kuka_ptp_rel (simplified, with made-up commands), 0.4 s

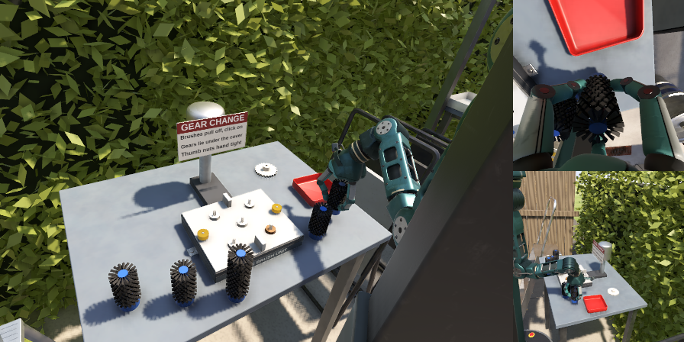R joints -19 0 113 39 -97 118, 352 163 75, 0 1 -100, 3 -100 -1, 42, tips 0 -30 151, 24 14 152, -26 15 152. Torso joints 761. Base. Camera -390 206 624, 79 22 -57, 33 -94 10

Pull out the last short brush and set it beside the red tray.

PTP_REL {A1 0.05, A2 -0.83, A3 -4.81, A4 -0.72, A5 4.25, A6 -3.56}
GRIP(26.7)
